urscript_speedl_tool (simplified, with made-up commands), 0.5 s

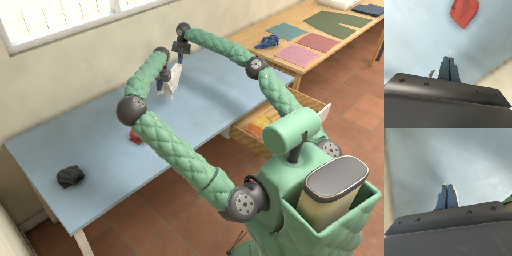R -84 961 1726, -14 99 4, 98 14 -15, 2. L -189 960 1428, -13 99 5, -94 -14 32, 2. Base. Camera 2031, -1 66 75, 100 1 0

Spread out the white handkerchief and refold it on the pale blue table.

right: speedl(in_tool([0.011, -0.066, 0.051, 0.19, 0.04, 0.01]), a=5)
right: rq_move(242)
left: speedl(in_tool([0.000, 0.066, 0.052, -0.20, 0.00, 0.00]), a=5)
left: rq_move(255)
set_base([0.000, 0.000, 0.000])
